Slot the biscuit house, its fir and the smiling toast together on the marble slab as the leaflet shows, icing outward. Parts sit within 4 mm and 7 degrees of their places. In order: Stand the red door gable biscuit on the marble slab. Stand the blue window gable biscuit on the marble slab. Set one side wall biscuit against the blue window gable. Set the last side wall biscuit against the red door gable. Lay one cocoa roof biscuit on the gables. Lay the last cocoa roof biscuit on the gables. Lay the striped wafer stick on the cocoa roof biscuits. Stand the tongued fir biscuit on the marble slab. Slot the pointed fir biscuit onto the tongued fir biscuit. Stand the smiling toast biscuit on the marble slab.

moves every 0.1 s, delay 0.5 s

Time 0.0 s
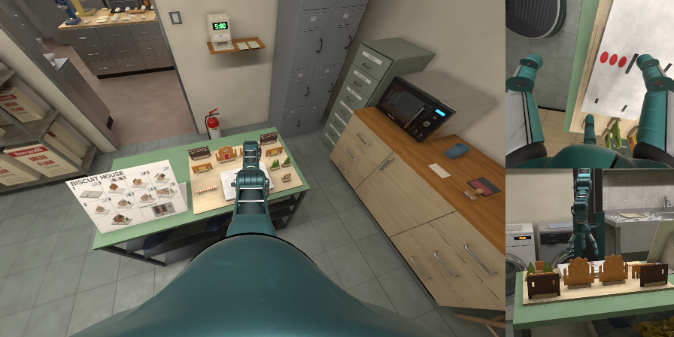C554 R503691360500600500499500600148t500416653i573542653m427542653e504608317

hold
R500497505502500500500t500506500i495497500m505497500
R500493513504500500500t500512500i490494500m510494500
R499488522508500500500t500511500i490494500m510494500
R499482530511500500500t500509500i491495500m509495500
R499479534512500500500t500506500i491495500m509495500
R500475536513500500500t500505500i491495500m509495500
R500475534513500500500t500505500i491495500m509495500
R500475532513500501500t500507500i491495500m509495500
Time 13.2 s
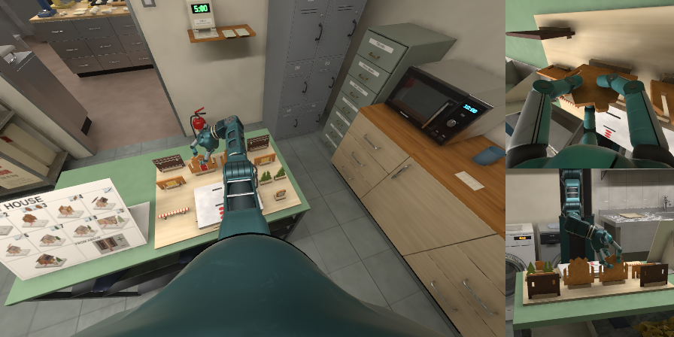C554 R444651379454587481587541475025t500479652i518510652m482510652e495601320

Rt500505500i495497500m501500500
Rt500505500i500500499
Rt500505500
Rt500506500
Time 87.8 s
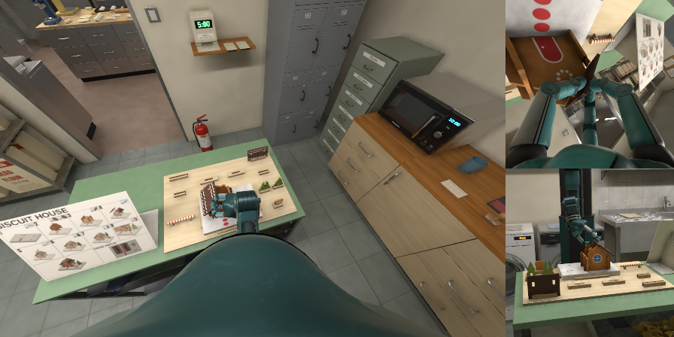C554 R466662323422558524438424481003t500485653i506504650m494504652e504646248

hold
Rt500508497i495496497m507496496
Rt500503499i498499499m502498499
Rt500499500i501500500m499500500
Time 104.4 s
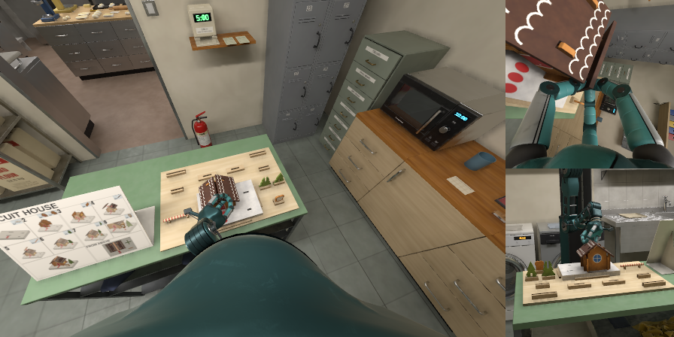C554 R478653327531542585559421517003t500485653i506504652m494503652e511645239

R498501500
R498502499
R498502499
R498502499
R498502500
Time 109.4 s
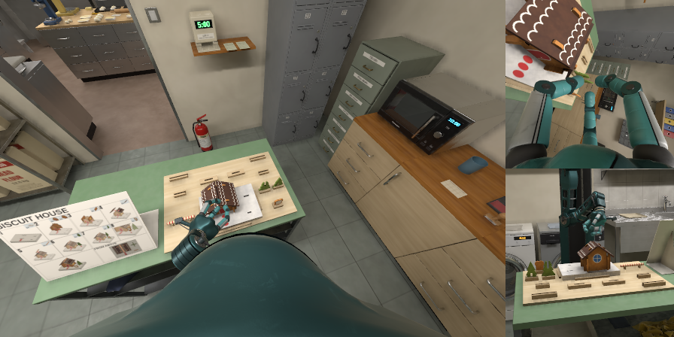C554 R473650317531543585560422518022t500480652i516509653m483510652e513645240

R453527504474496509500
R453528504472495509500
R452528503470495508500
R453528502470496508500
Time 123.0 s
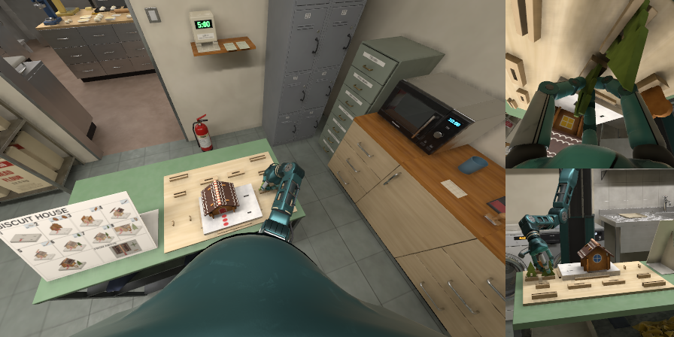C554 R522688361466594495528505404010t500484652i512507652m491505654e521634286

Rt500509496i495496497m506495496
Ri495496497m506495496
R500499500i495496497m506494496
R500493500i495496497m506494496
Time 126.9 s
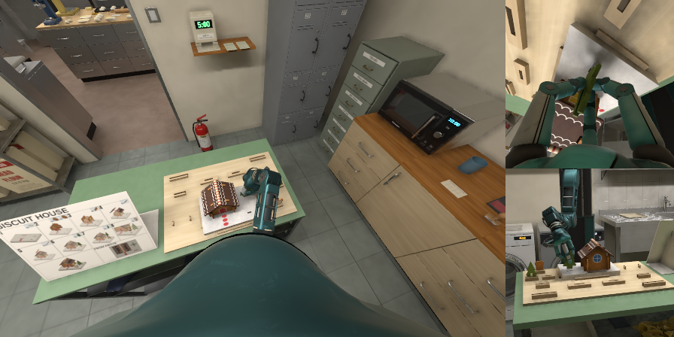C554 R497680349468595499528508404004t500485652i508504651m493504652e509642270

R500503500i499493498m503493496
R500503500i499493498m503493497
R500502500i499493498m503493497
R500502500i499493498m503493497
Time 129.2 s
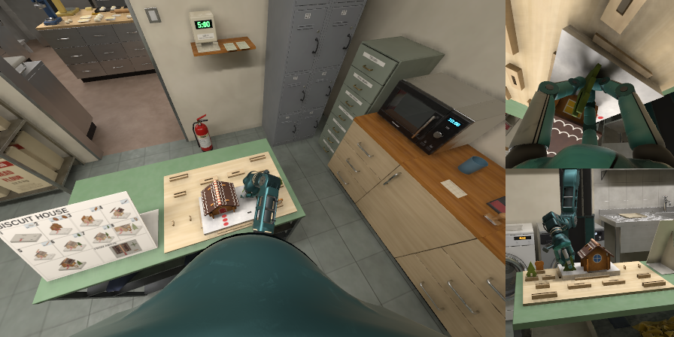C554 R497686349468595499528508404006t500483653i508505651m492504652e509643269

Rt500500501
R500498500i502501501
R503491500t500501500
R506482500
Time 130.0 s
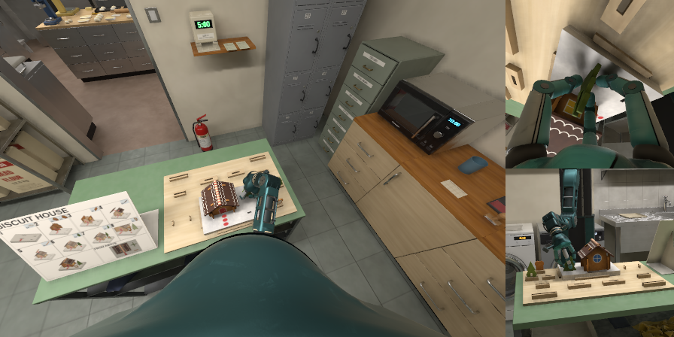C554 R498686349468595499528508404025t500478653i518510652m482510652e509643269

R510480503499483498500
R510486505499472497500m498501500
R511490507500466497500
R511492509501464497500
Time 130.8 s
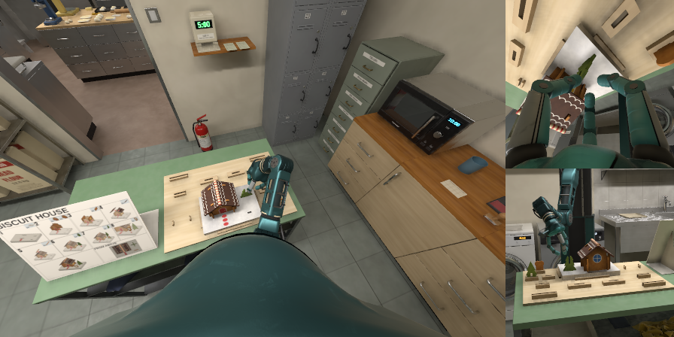C554 R506668351473596490556507417029t500477653i520511652m480511653e514638281

R509496538515468493500
R509498539517470491500
R510499537517470489500
R512499533516470487500
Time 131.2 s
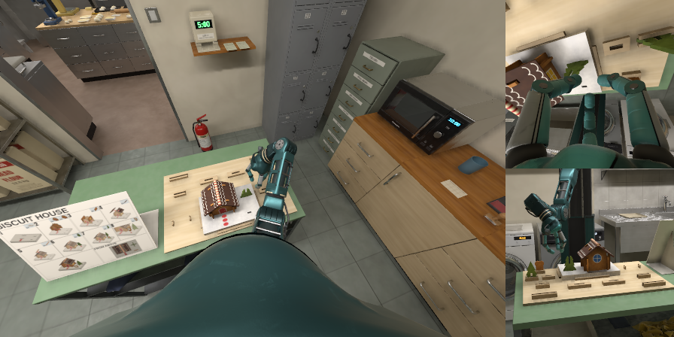C554 R511665357485598485590507457030t500476653i520511652m480512653e518629295

R513499529515470485500
R514499526514470484500
R514498523512470483500
R514497520510470483500
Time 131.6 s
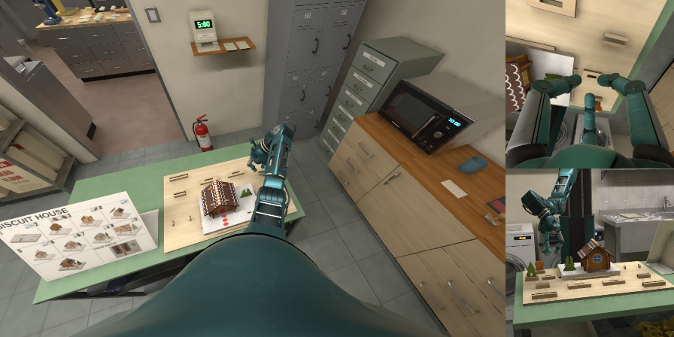C554 R515664373500600504600500504030t500476653i520512652m480512653e518618307

R514497517508469483500
R515496514506469482500
R514496510504469482500
R513495507502469482500
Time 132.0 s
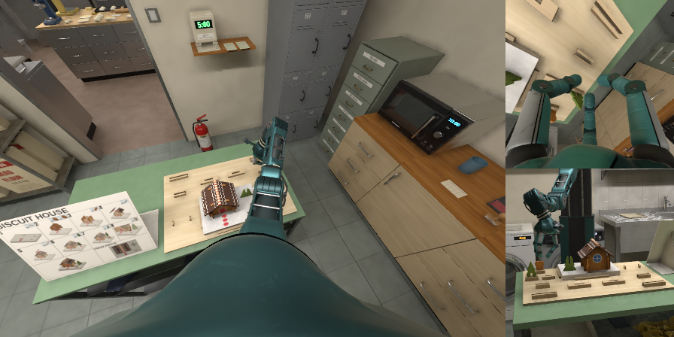C554 R522663387516594530583471548030t500476653i520512652m480512653e516611314

R512496504499469482500
R511496501496469483500
R511496498494469483500
R511497494492469483500
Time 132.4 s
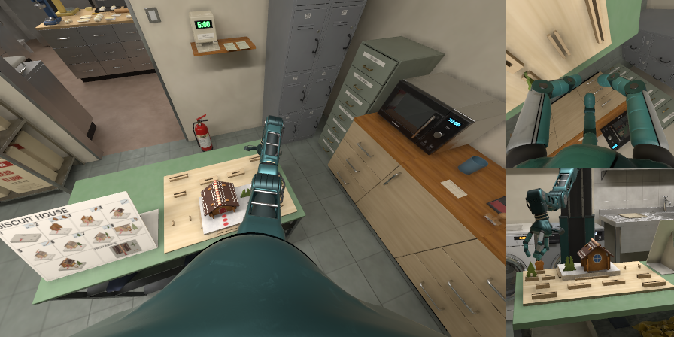C554 R528661393521586546550450571030t500476653i520512652m480512653e515610315

R510498490489469484500
R509499485487470486500
R508500481485470488500
R507501477483470489500
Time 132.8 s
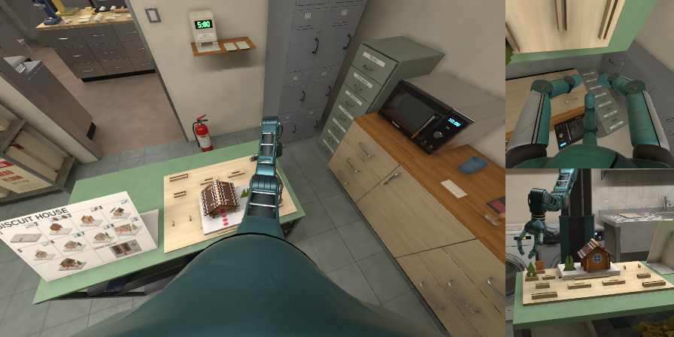C554 R533660395519583553499446584030t500476653i520512652m480512653e513611314

R506503473481471492500
R504505470479471495500
R503507466479471498500
R502508466479471500500
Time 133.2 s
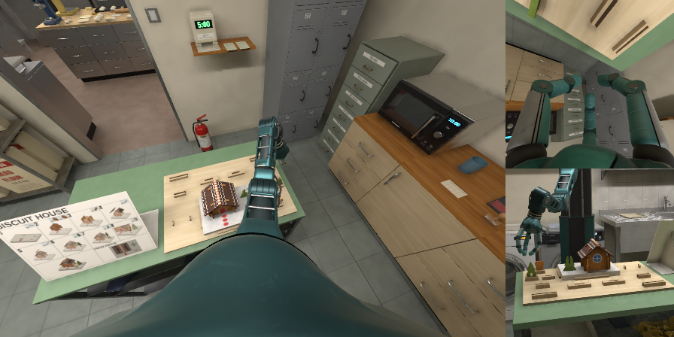C554 R538659389515587547451465580030t500476653i520512652m480512653e512613312

R502510472483474502500
R502512482488477503500
R501516491494486502500
R500517498
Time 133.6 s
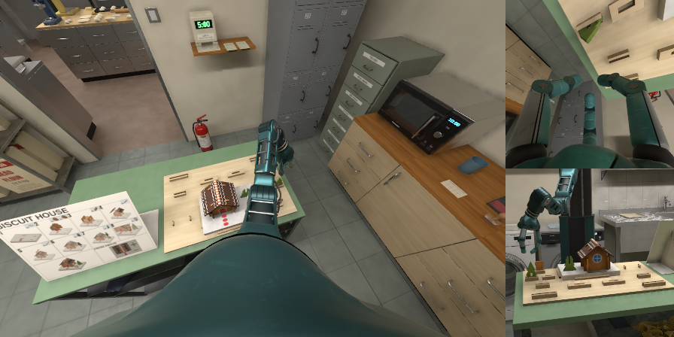C554 R540661377507596525418491556030t500476653i520512652m480512653e512617309

R499512500
R499504501500500500500
hold
R500499500
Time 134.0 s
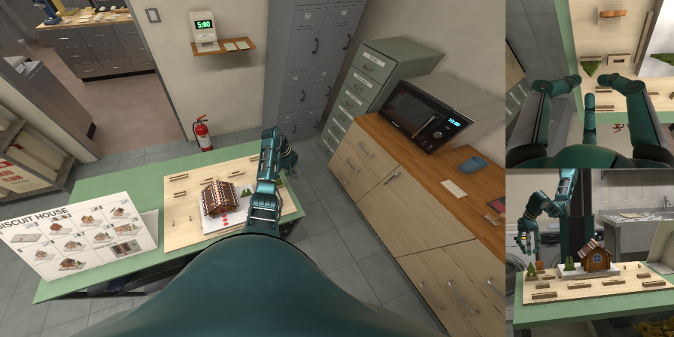C554 R540665366499600505403498524030t500476653i520512652m480512653e513622305

hold
hold
R500510500
R500519500
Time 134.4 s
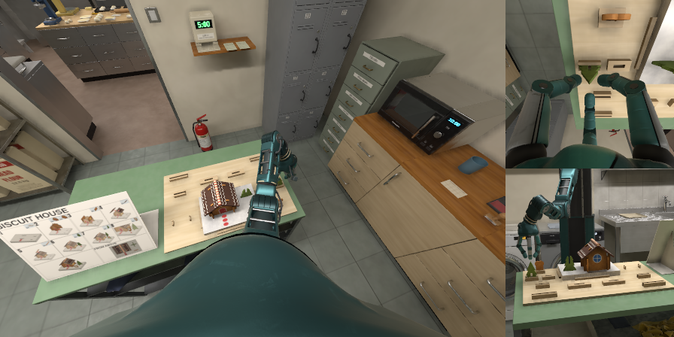C554 R540669366499600504403498522030t500476653i520512652m480512653e513623303

R500521500
R500517501
R500510501
hold
hold
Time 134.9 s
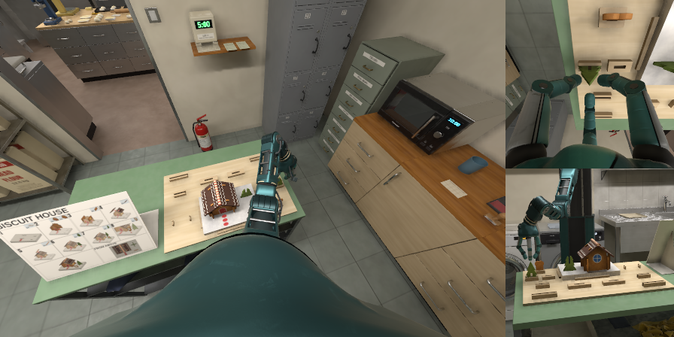C554 R540673366499600504403498522030t500476653i520512652m480512653e513623303

Rt500504500i498499500m503498500
Rt500506500i496498500m505497500
Rt500506500i496498500
Rt500506500i496498500m505497500
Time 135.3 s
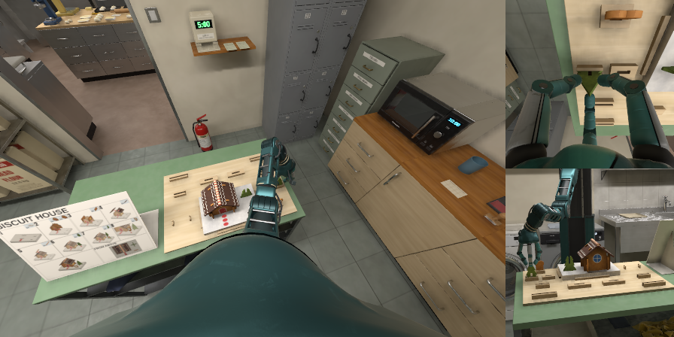C554 R540678366499600504403498522030t500476653i520512652m480512653e513624303

Rt500506500i496497500m505497500
Rt500506500i496497500m505497500
Rt500506500i496497500m505497500
Rt500502500i495497500m503498500
Rt500500499i495497500m501500499
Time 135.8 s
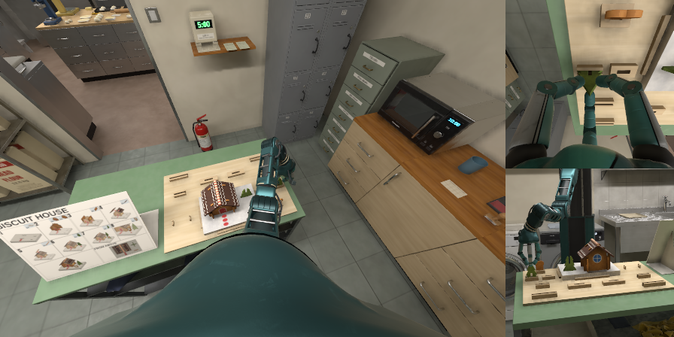C554 R540678366499600504403498522020t500483653i517510652m484509653e513624303

Rt500503498i499499499m503498498
Rt500507497i496497497m508495496
Rt500510496i492495494m512493493
Ri491495494m513492493
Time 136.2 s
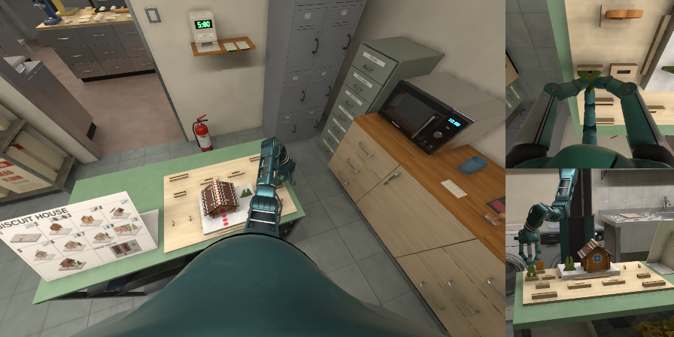C554 R540678366499600504403498523009t500488654i512507653m488507654e513624303

hold
Ri492496496
hold
Rt500508496m513492493
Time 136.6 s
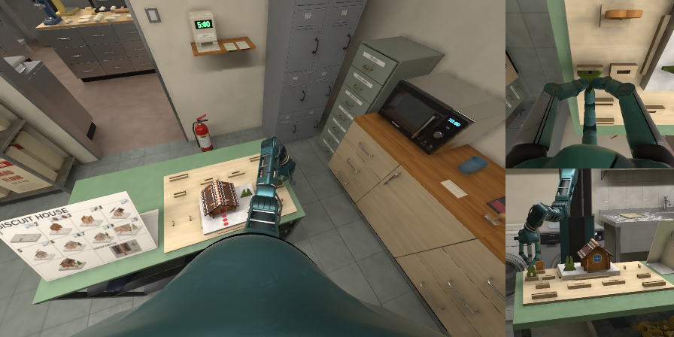C554 R540678366499600504403498522007t500490652i510506652m488507653e513624303

R500499500i492496496m514492492
R500493500i492496496
R500486500i492496496m514491492
R500483500
R500485500
R500490499i492497496m514491492
R500496500i493497496m514491492
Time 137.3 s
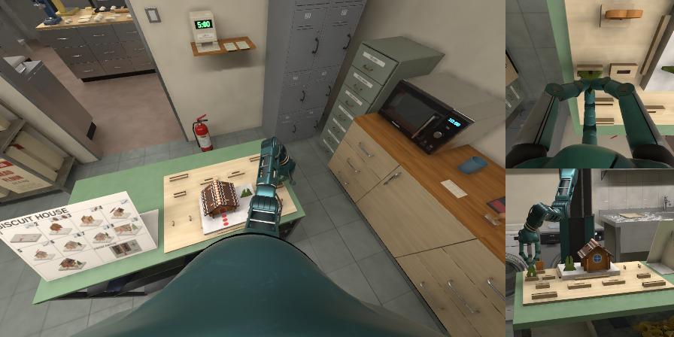C554 R540678366499600504403498522005t500491652i509505651m488507653e513624303

Rt499507497i494499497m513492493
Rt499505498i496500499m511492494
Rt499505498i496500499m511492494
R500495500t499505497i496500498m511492493e500495500
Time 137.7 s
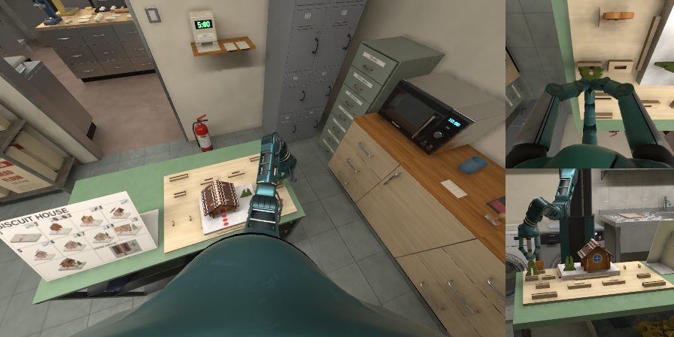C554 R540671366499600504403498522004t500491652i508505651m488507653e513623303

R500488500t499506497i495500498m512492493e500488500
R500480500t499505497i496500498m512492493e500482500
R500475499t499505497i496500498m511492493e500479500
R500474500t499505497i496500498m511492493e500478500
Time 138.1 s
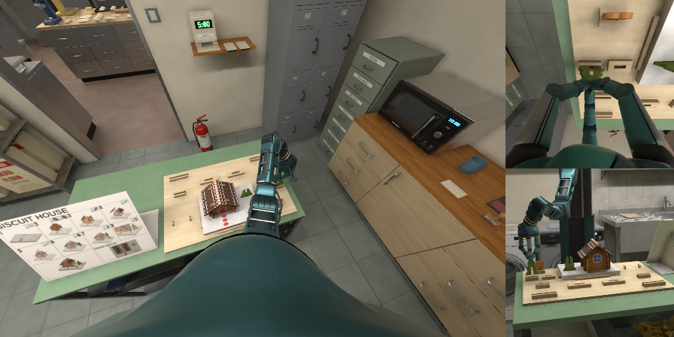C554 R540671366499600504403498522005t500491653i508505652m488507654e513623303

R500478500t499505498i496500499m511492494e500479500
R500480500t499505498i496501499m511492494e500480500
R500481500t499505498i496501499m512492494e500480500
R500482500t499505497i496501498m513491492e500480499
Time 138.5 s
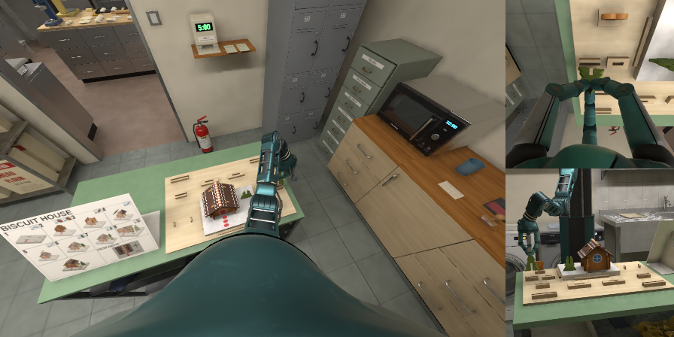C554 R540670366499600504403498523005t500491652i508505651m488507653e513624303

R500488500t499505497i496501498m512491492e500483499
Rt499505498i496501499m512491493e500491499
Rt499505498i495501499m513491493
Rt499503499i492499497m510493494
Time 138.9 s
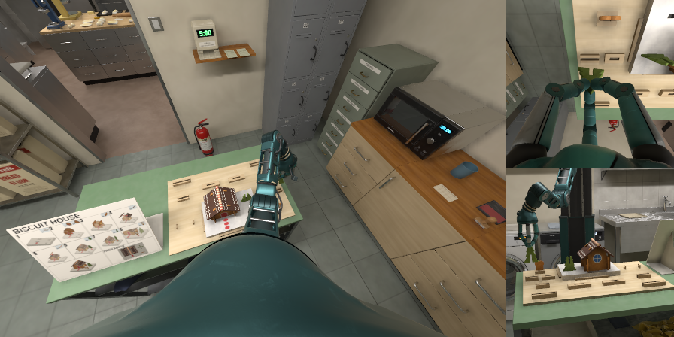C554 R540669366499600504403498522005t500491652i509505652m488507653e513624304

Ri491498496m509493494
Ri490498495m509494494
R497499499500497500500i490498496
R491499497500490500500i490498496
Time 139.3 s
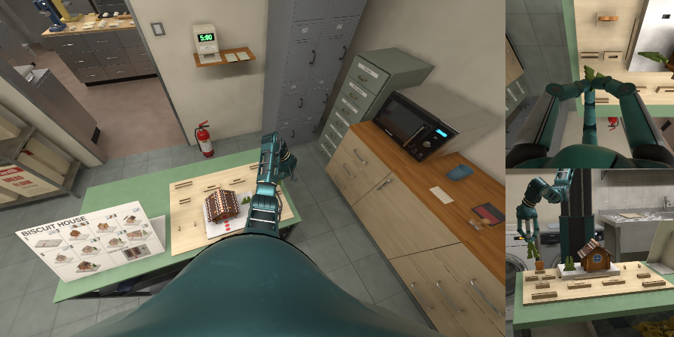C554 R540671366499600504403498522003t500493651i511506653m492505652e513623303

R482498494500481500500i490498496
R474498491500473500500i489497495
R470497490500467500500i489497495
R468497489500464500500i489497494
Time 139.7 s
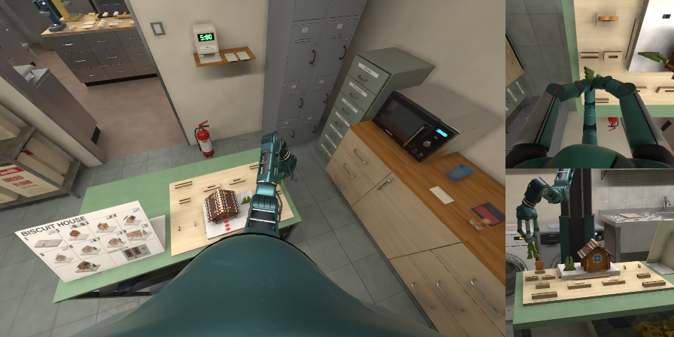C554 R540671366499600504402498522003t500493652i511506653m492505652e513623303

R468496489500464500500t500504498i487496493m510494494
R468496488500464500500t500505498i486496493m511494494
R469496488501464500500i486496493m511494493
R469496488501464500500i486496493
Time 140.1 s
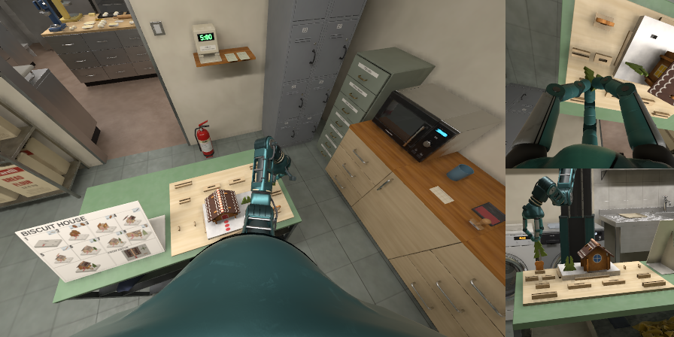C554 R530670363497600503401498484003t500493652i511506653m492505652e508630295

R469496489501464500500i486496493m512494493
R469496489501464500500i486496493m511494494
R471496490501466500500i486496493m511495494
R474497491501469500500i486496492m512495493
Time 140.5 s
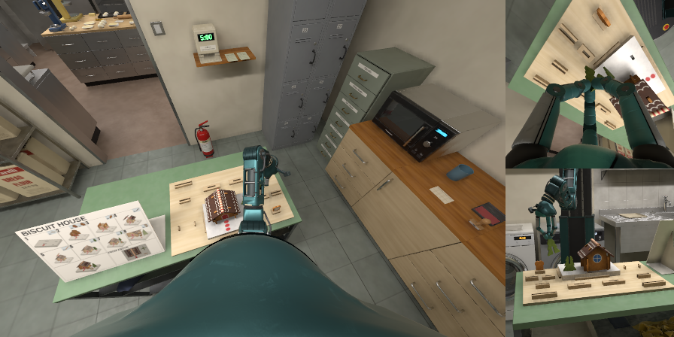C554 R518668359497600502419499441002t500493652i511506652m492505652e505635287

R481503493501477500500i486496492m512495493
R490512496500488500500i486496493m512495493
R497515499i487496493m512495493
R500509500500500501500t500504498i487496493m512495494
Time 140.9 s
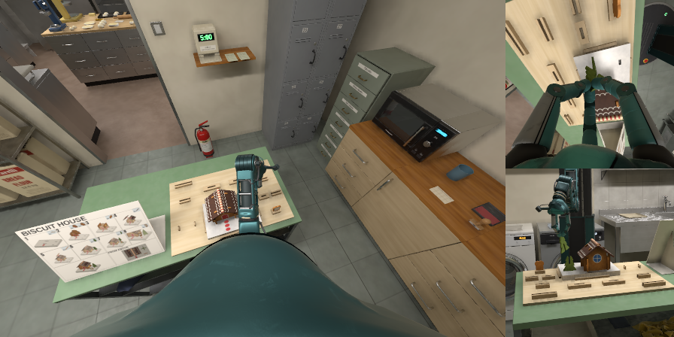C554 R504667354497600502461500408002t500493652i511506652m492505652e503639279

Ri486496493m512496494
Ri486496493m512496494
Ri486496493m512496493
Ri486496493m512496493
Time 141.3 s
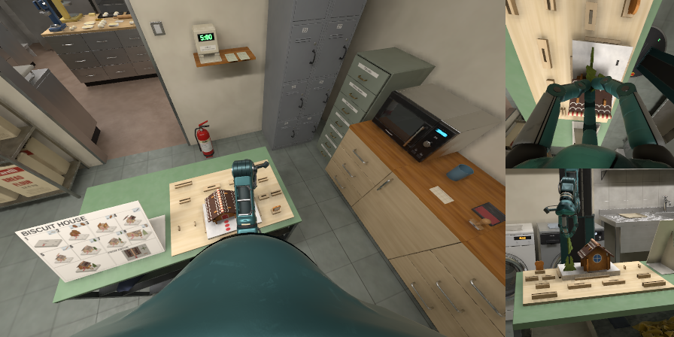C554 R497669351497600502488501401002t500493652i510506652m492505652e502641275

Ri486496493m513496493
Ri486496493m512496494
Ri486496493m512496494
R500498503501504500500i486496493m512496494
